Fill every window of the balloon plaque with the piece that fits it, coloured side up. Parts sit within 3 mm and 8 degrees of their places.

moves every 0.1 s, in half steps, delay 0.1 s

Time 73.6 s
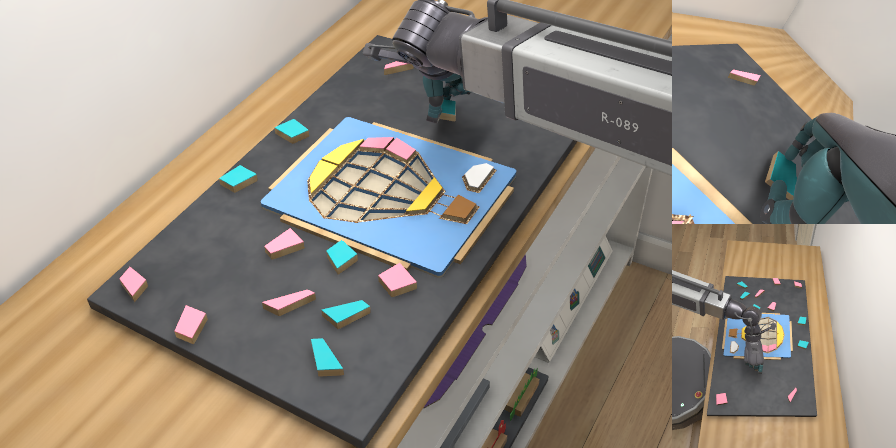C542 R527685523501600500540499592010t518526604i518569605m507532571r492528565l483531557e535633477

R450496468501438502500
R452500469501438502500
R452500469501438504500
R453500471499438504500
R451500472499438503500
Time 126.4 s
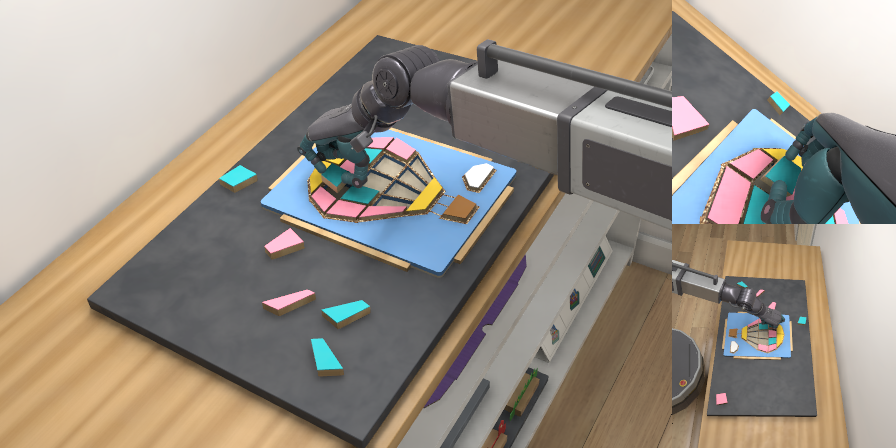C542 R485686487496600499418497557010t517526604i517569605m507533570r492528564l483530556e528635456

hold
R497508499
R497514499
R500514500
R500510500
R500508500
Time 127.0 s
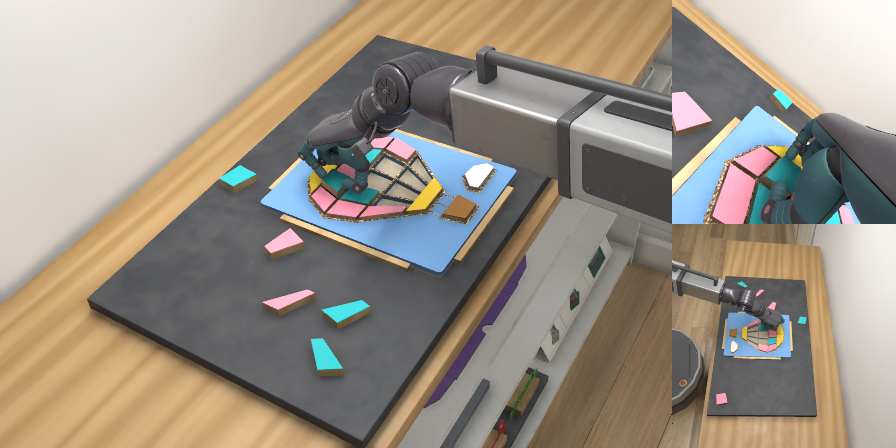C542 R485689486496600499418497557010t517526604i517569605m507533570r492528564l483530556e528637456

R498508501
R498506501
R498506501t500504499i501495499
Rt500501500i500498500r500500499
Rt500499500i500501500r500500499
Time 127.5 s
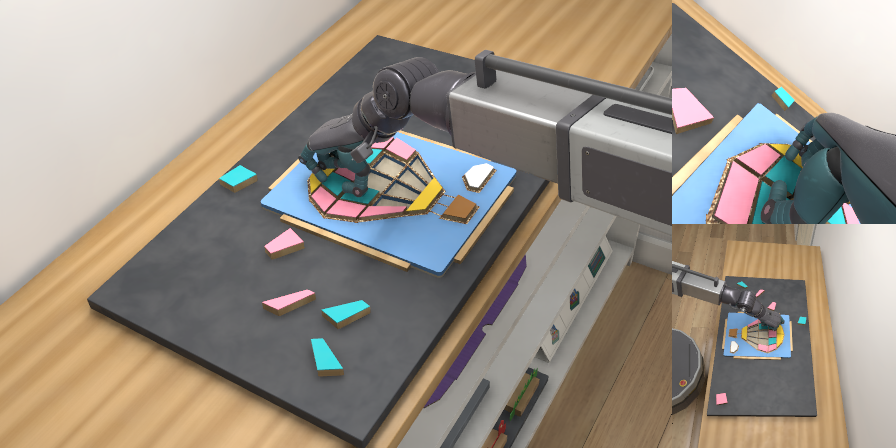C542 R485690486496600499418497557010t517526604i518569606m507533570r492528564l483530556e528639456

Rr499500500
Rt500498500i500502500r499500500
Rt500498500i500503500m500501506r500500503l500499504
Rm500502509r500502508l499500508
Rm500502509r500502508
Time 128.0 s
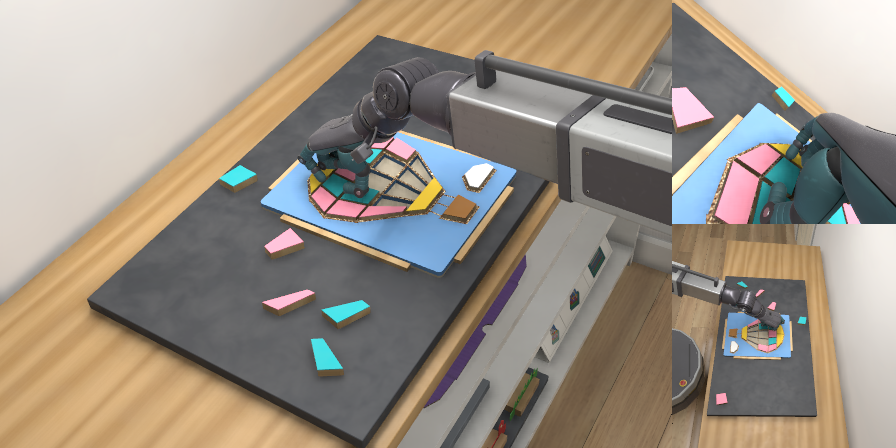C542 R485690486496600499418497557014t517523604i517572606m507533573r492528567l483530558e528639456

Rm500502508r500501505l500502509
Rm500502507r500502505
Rm500501506r500501503l500502506
Rr500501502l500501502
Rr500501501l500501502
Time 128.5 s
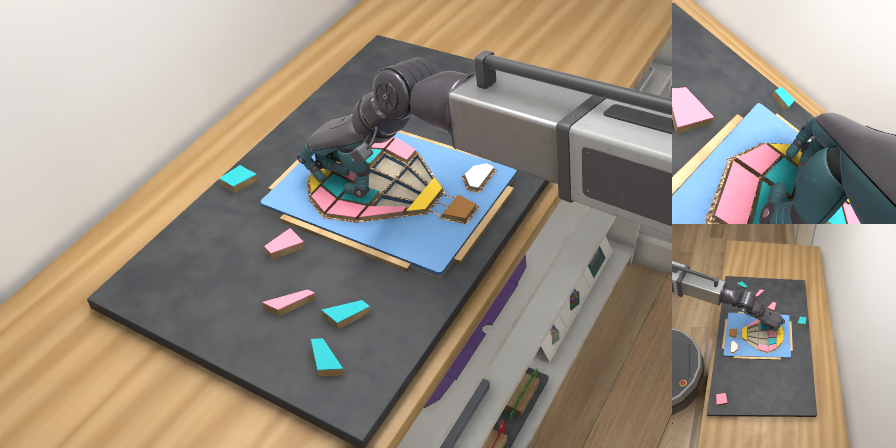C542 R485690486496600499418497557016t517523604i517573606m507536586r492531577l482532569e528639456

hold
R500490500
R497480497t500501500i500499500l500500501
R485476480499508498500
R470476459499518498500
R455486439501526497500
